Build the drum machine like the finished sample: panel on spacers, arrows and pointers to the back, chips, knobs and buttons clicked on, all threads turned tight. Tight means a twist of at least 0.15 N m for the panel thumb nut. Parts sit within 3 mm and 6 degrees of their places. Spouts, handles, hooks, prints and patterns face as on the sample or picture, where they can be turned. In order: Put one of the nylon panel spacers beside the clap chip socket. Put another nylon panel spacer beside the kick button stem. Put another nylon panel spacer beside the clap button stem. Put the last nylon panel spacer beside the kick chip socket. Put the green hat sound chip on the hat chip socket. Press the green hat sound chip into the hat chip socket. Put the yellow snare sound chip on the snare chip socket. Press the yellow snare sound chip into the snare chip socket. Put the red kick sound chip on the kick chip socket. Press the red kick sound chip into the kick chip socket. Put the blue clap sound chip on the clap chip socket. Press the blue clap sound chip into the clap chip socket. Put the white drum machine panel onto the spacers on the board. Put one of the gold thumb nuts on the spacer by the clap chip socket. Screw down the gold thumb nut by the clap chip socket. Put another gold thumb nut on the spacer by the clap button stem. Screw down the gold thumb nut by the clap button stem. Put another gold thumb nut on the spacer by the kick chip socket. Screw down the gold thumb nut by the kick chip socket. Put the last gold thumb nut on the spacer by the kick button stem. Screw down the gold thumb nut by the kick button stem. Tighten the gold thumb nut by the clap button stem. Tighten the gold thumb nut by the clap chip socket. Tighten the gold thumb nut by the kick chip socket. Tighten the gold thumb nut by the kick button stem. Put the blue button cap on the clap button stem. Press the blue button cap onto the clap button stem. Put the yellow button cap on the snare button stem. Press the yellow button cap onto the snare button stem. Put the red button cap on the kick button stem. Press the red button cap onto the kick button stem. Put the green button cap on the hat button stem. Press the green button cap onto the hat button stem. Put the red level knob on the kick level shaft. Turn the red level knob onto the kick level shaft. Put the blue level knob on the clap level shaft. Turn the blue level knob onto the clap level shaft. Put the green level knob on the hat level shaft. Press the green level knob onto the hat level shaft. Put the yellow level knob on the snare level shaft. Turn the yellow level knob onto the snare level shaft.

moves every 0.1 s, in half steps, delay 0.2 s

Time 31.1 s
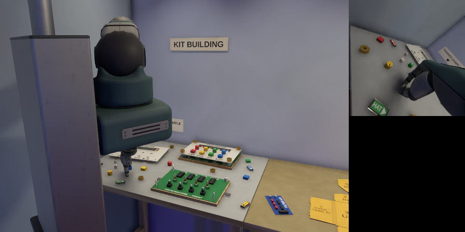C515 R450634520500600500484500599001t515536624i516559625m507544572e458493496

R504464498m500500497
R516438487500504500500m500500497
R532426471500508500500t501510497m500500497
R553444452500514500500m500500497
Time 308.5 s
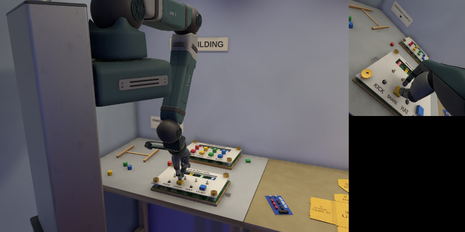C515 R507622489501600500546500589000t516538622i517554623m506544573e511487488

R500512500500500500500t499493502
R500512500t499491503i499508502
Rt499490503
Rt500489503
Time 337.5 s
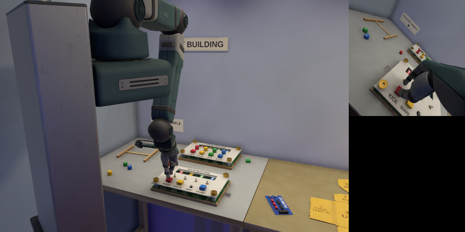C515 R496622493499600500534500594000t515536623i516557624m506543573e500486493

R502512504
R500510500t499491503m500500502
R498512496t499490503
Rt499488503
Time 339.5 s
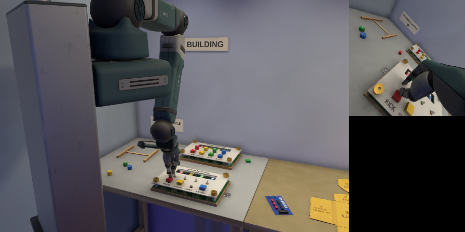C515 R497623496500600501535500594004t515535623i515563626m506544574e500487493

R496528488498498499500
Rt500469503
Rt500468503
Rt500467503
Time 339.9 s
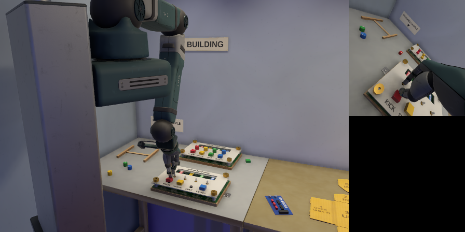C515 R497623496500600500534500594003t515535623i515563626m506544574e500487493

R498528486t500466503
Rt500466502
Rt500465502
hold
R496530485t500464502
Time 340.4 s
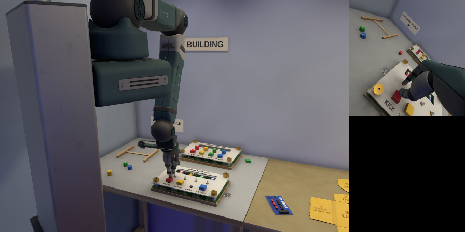C515 R497623496500600500534500594004t515534623i515563626m506544574e500487493

R496534485
R496536485
Rt501463501
hold
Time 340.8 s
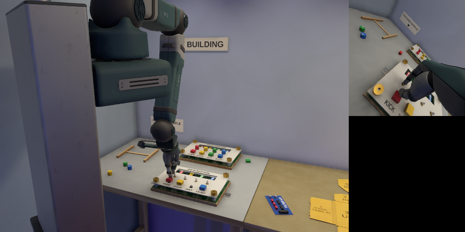C515 R497623497500600500534500594005t515534624i515563626m506544574e500487493

R499536484
hold
hold
hold
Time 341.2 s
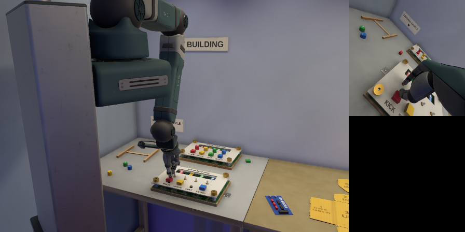C515 R497624497500600500534500594006t515533622i515563626m506544574e500487493

R496518485t501464503
R496502485
R496490485
R498480489t501485500
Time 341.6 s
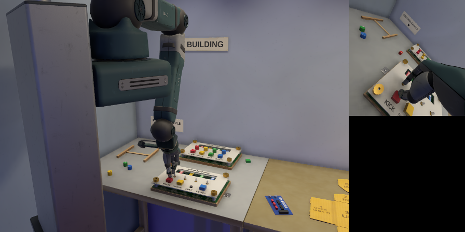C515 R497623496500600499534501594021t516517626i515563626m506544574e500486493

R501478498t499520500
Rt499529499
Rt499525498
hold
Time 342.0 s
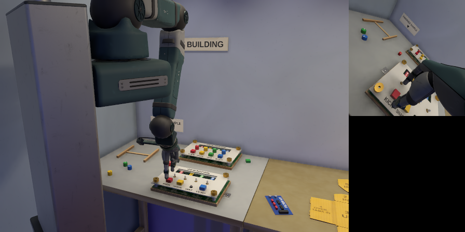C515 R497620495500600500534500594016t515522626i515563626m506544574e500483493

hold
hold
R510492507500502500500t500489500i500513500
R526484516500506500500
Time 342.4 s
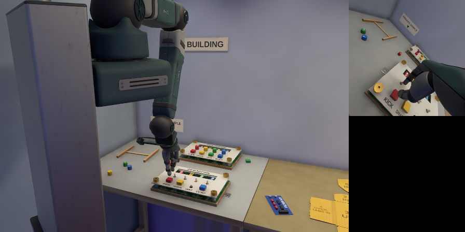C515 R497620495500600500534500594009t515530624i515563626m506544574e500483493

R550486530500510500500
R573492546500512497500
R585496553500514497500
R590498556498514499500t500499500
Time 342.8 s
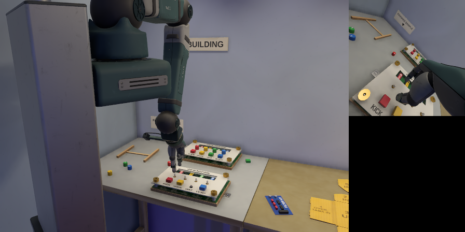C515 R507617501501600500540500592026t515519624i515575626m506544574e506478491

R590500556498512499500
R590500556500510497500
R590500556500508497500
R591500555500508497500
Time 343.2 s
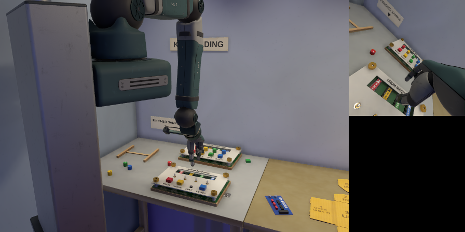C515 R526617514502600499548500588027t515518624i515576626m506544574e514476486

R591500555500508497500
R590500556500506497500
R588500555500506497500
R590498556500506497500
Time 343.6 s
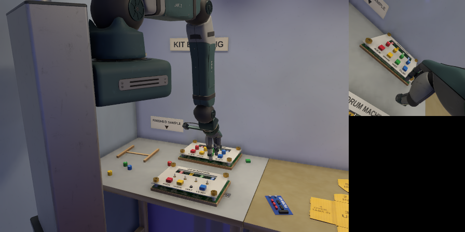C515 R545617526503600498553500585027t515518624i515576626m506544574e520479483

R588500555
R588500555500504497500
R588502555500504497500
R584502552
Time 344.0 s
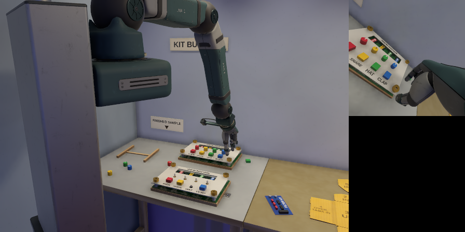C515 R564617539504600497556501583027t515518624i515576626m506544574e524487481

R551502531501502498500
R517500510
R502500501501500498500
hold
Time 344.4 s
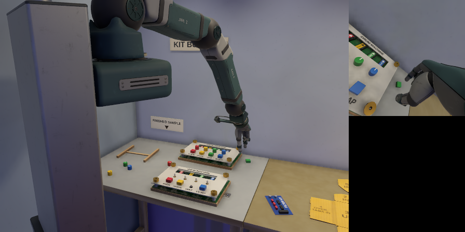C515 R576617546504600496557501582027t515518624i515576626m506544574e525496479

hold
hold
R500498500
Re502496501
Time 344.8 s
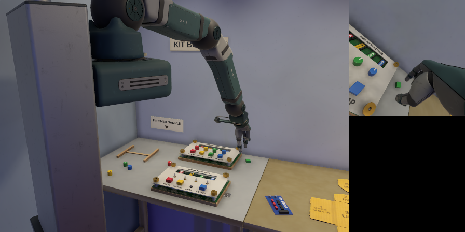C515 R576617546505600496557500582027t515518624i515576626m506544574e525496479

Re502496501
Re502498504
R502496501e503494502
Re502496504
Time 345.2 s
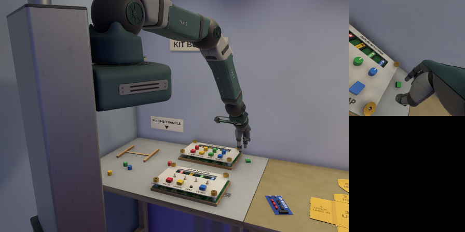C515 R576617546505600497557500582027t515518624i515576626m506544574e525496479

Re500496503
Re500498503
Re500498503
Re499500502
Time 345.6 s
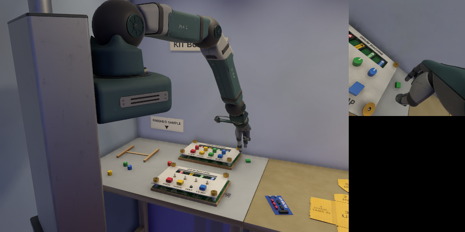C515 R576617546505600497557500582027t515518624i515576626m506544574e525495479

hold
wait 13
R500498500
hold
hold
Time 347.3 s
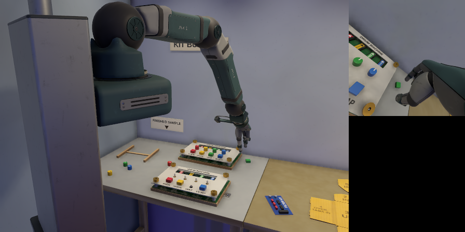C515 R576617546505600497557500582027t515518624i515576626m506544574e525495479

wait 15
R500498500
hold
hold
hold
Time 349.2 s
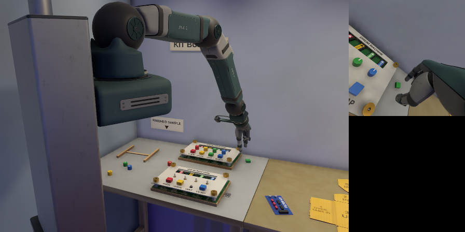C515 R576617546505600497557500582027t515518624i515576626m506544574e525495479

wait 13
R507508505
R516520509
R526538516
R532550520
R524544514
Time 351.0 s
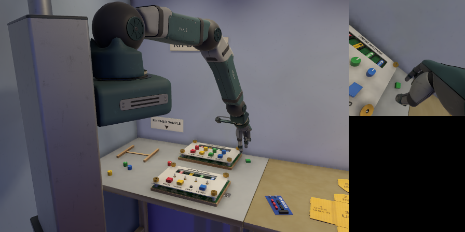C515 R579621548505600496557500582027t515518624i515576626m506544574e526503478

R513530506501500498500
R504516501
R500506500
hold
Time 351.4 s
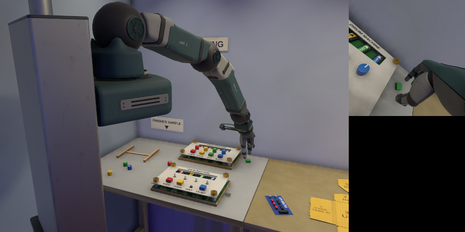C515 R583628550505600496557500582027t515518624i515576626m506544574e525516476

hold
hold
R489504505502504504500
R481512509505508506500
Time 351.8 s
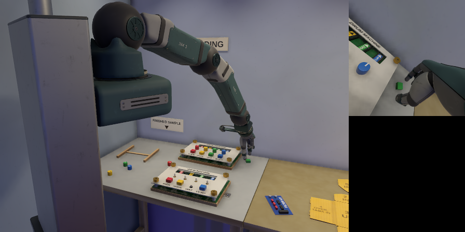C515 R583628550506600496557500582027t515518624i515576626m506544574e525516476

R479526509505508506500
R478534507505508506500
R484526491504506505500
R490512476502504501500
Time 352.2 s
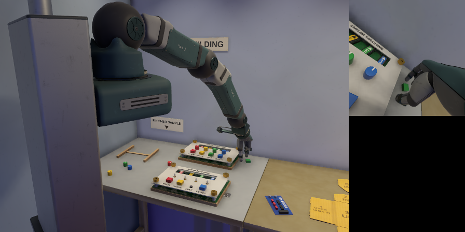C515 R578633552501600500562500579027t515518624i515576626m506544574e522521476

R496502468500502500500
R499500467500502500500
R502500470500504500500
R504500473
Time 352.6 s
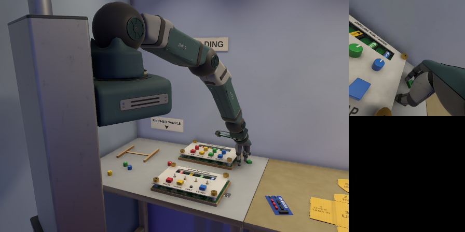C515 R577635546500600500564499577027t515518624i515576626m506544574e524516477

R504498483499502502500
R500498493
R497482500500500500500
R499468504
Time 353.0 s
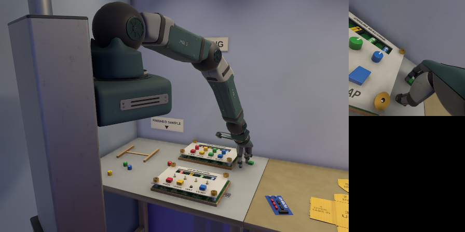C515 R577635542500600500565500576027t515518624i515576626m506544574e526513476

R512470504498496496500
R525484506495492494500
R534492507495492494500
R531494505495492494500
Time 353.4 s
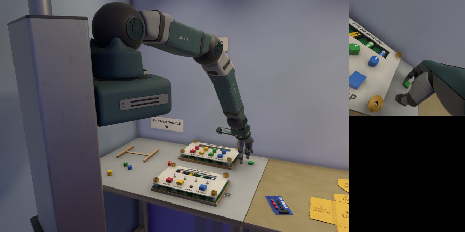C515 R580629543502600499563499578027t515518624i515576626m506544574e527509477

R519494504
R506498502498498499500
hold
hold
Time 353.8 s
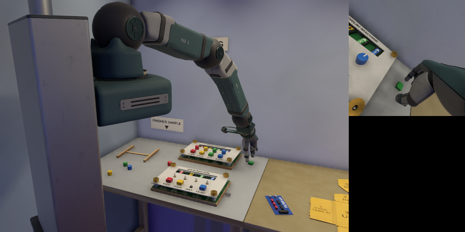C515 R584628544505600496560500580027t515518624i515576626m506544574e527511476

hold
R505504506t500505500i500494500
R509510511
R506518512t500505500i500494500
R504524508t500504500i500494500
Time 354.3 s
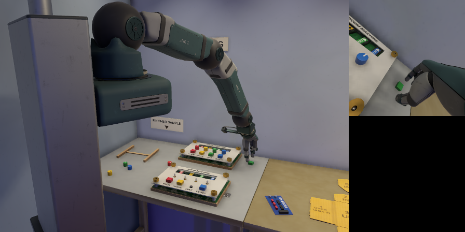C515 R585629545505600496560500580023t515520624i515573626m506544574e527515475

R502524504t500504500i500494500
R502520501t500504500i500494500
Rt500505500i500494500
Rt500505500i500494500
